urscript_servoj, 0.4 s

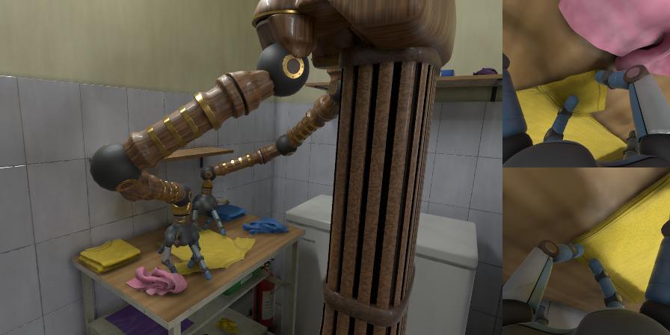R joints 33 57 -99 70 62 -65 -44, 734 -139 22, 5 10 -99, 5 99 10, 20, tips 0 -20 179, 146 0 158, 0 20 179, -146 0 157. L joints 54 62 -123 105 -128 70 153, 512 191 21, -1 0 -100, 8 100 0, 48, tips 0 34 179, 146 0 158, 0 -34 179, -146 0 158. Torso joints 527. Base. Camera -284 890 592, 57 -81 -17, -82 -58 3
servoj([0.5835, 0.9918, -1.7300, 1.2234, 1.0902, -1.1414, -0.7613]) # right
rq_move(229) # right
set_thumb([0.000, -0.020, 0.179]) # right
set_index([0.146, 0.000, 0.158]) # right
set_middle([0.000, 0.020, 0.179]) # right
set_ring([-0.146, 0.000, 0.157]) # right
servoj([0.9370, 1.0761, -2.1555, 1.8394, -2.2413, 1.2218, 2.6651]) # left
rq_move(192) # left
set_thumb([0.000, 0.034, 0.179]) # left
set_index([0.146, 0.000, 0.158]) # left
set_middle([0.000, -0.034, 0.179]) # left
set_ring([-0.146, 0.000, 0.158]) # left
set_torso([0.527])
set_base([0.000, 0.000, 0.0000])

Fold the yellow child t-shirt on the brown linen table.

set_middle([0.000, 0.019, 0.179]) # right
servoj([0.9413, 1.0719, -2.1583, 1.8421, -2.2511, 1.2212, 2.6773]) # left
rq_move(191) # left
set_index([0.146, 0.000, 0.157]) # left
set_middle([0.000, -0.033, 0.179]) # left
